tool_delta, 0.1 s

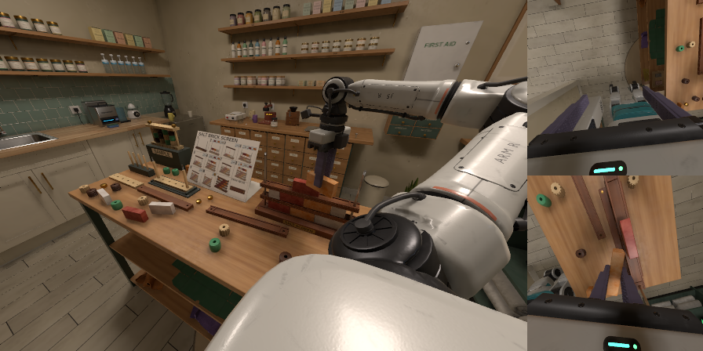R 183 283 480, -1 100 -1, 79 1 61, 25. L -299 33 -33, 0 100 0, 46 0 89, 128. Base. Head -63 29. Camera 525, 0 48 88, 100 0 0

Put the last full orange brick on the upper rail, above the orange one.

R488540499499500471476 L500500500 B500500500
